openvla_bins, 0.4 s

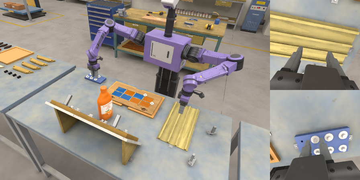R -345 -121 1457, -4 79 61, -89 -30 34, 25. L 309 119 1106, -4 79 61, 46 -53 71, 67. Base. Camera 865, 4 -79 -61

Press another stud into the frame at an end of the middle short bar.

129 137 136 128 128 128 68 128 128 128 128 128 128 181 128 128 128
